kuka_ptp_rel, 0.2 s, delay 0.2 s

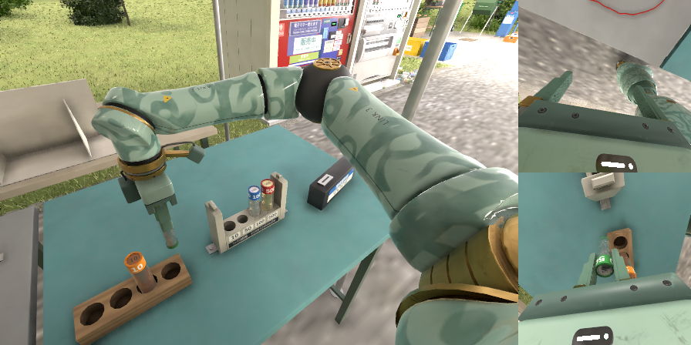R joints 111 33 -100 96 -114 101 -51, 526 -144 138, 0 1 -100, -99 15 0, 26. L joints 31 134 -14 112 164 -102 38, 338 460 323, 0 0 -100, 0 -100 0, 110. Torso joints 251. Base. Head -44 38. Camera 167 -59 499, 57 -55 -61, -69 -72 0

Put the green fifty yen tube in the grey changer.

R: PTP_REL {A1 1.01, A2 5.33, A3 -1.40, A4 -0.05, A5 0.15, A6 0.06, A7 -5.53}
R: GRIP(20.7)
